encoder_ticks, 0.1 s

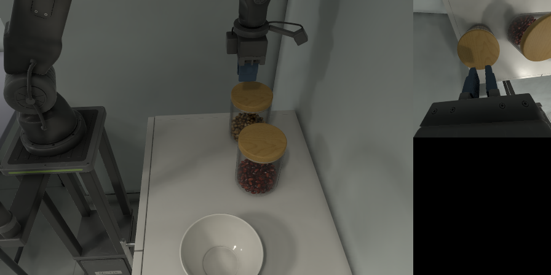R joints -16 23 99 0 58 16, 432 75 204, 0 0 -100, 0 -100 0, 15. Camera 318 -532 636, 2 69 -72, 100 -5 -1
1864,2308,3178,2049,2707,2229,15

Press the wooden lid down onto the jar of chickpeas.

1856,2218,3258,2049,2718,2238,55
